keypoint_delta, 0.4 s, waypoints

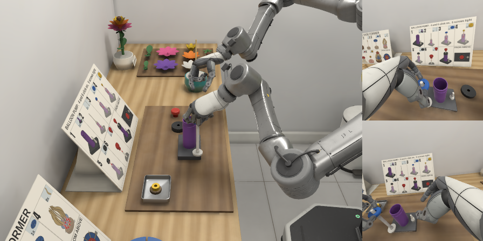R 55 698 1201, -20 75 -63, -95 1 31, 16, tips 15 28 134, 17 73 135, 7 47 80, -11 43 72. L 42 729 1033, -18 91 37, 89 0 45, 19, tips 16 -26 122, 17 -74 124, 7 -49 67, -11 -47 60. Base. Camera 906, -1 58 82, 100 2 0

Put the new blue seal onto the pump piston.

R500500499503500499495500502t500500500i500500500m500500500r500500499 L500574499487499494514499507t501486497i502513495m500500500r500501500 B500500499
